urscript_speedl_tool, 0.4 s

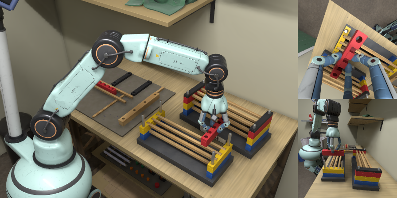R 206 806 855, 5 100 -3, -77 6 64, 24, tips 0 -24 147, 14 12 145, -14 12 144. Base. Camera 1033, -2 61 79, 100 4 0

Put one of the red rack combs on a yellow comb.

speedl(in_tool([-0.008, -0.069, 0.047, 0.02, 0.01, 0.01]), a=5)
rq_move(239)
set_thumb([0.000, 0.000, 0.000])
set_index([0.000, 0.000, 0.000])
set_middle([0.000, 0.000, 0.000])
set_base([0.000, 0.000, 0.000])
